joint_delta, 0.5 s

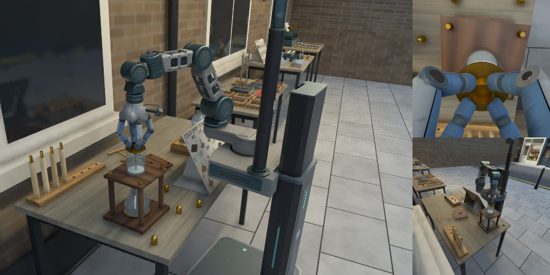R joints -2 -73 23 80 1 77 19, 336 413 320, 0 0 -100, 57 82 0, 26, tips 0 -21 157, 23 0 157, 0 24 157, -22 0 157. Torso joints 594. Base. Camera -450 1276 835, 45 -80 -39, -86 -51 6

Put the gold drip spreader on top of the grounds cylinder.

R505496506511499483500485t500508496i488500494m500489495r512500494 B500500500
